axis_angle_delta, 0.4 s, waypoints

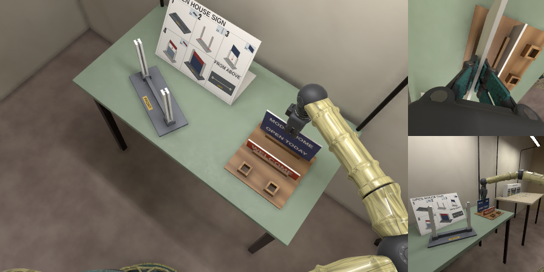R 703 -546 135, 0 1 -100, -82 58 0, 5. Camera 162 -236 1237, 41 0 -91, 5 -100 2

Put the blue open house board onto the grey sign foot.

position: -0.2 1.5 8.4; rotation: -0.23 0.33 -0.92 0.4; gripper: 0.0
